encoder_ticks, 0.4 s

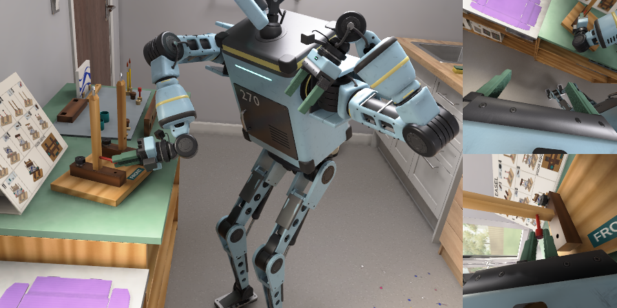R joints 126 -10 -141 91 -131 95 -151, 591 -84 102, 83 -50 -24, -42 -28 -86, 15. L joints 104 82 -22 135 119 -103 30, 309 321 385, 43 -26 -86, -51 -86 0, 110. Torso joints 428. Base. Camera 1147 1027 765, -60 -66 -45, -77 64 8
3486,1935,449,3086,552,3134,335,15,3227,2985,1799,3585,3397,881,2390,110,428,0,0,2048

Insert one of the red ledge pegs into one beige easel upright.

3491,1954,436,3088,541,3115,334,11,3227,2985,1799,3585,3397,882,2390,110,428,0,0,2048
